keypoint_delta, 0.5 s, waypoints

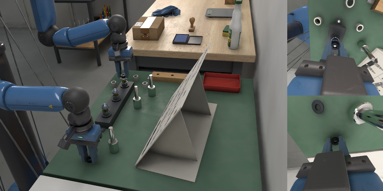R -218 645 656, 0 100 0, 97 0 -23, 23. L -128 577 1085, 1 100 0, 98 -1 -21, 23. Base. Camera 669, -4 54 84, 100 7 0

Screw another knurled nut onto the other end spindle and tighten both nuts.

R519434631523500488478500515 L500502500478500505523500495 B500500500
